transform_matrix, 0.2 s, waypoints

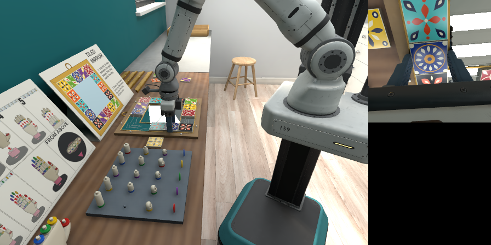R 248 -438 28, 0 0 -100, -88 -48 0, 55. Base. Camera 822 42 502, -69 -50 -53, -57 82 -3
matrix: 0.478 -0.878 -0.005 0.248 -0.878 -0.478 0.005 -0.438 -0.006 0.002 -1.000 0.028; gripper: 0.055
base: 0.000 0.000 0.000

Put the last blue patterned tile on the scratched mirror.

matrix: 0.478 -0.878 -0.004 0.247 -0.878 -0.478 0.004 -0.437 -0.005 0.002 -1.000 0.027; gripper: 0.048
base: 0.000 0.000 -0.001
